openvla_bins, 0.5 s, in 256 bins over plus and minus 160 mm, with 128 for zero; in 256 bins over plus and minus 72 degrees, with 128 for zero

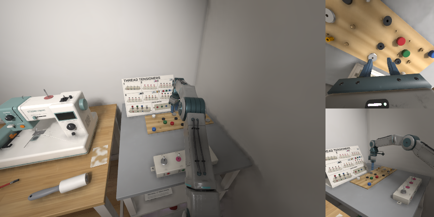R 87 11 954, -8 79 61, -64 43 -64, 42. Base. Camera 633, 0 -82 -57

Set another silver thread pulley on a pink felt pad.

132 131 153 128 125 126 98 128 128 128
